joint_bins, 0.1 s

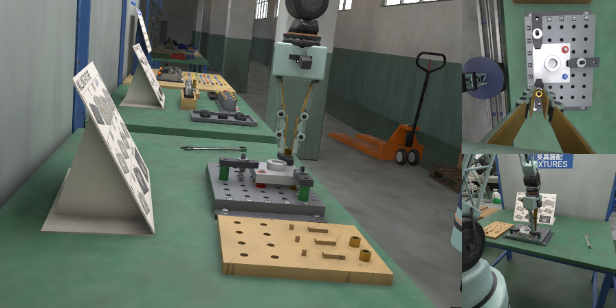R joints -3 35 124 0 21 -78, 650 30 102, 0 0 -100, 99 -17 0, 16. Torso joints 161. Camera 944 1317 351, -12 -97 -22, -99 10 10

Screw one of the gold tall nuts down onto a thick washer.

128 128 128 128 128 159 18 128
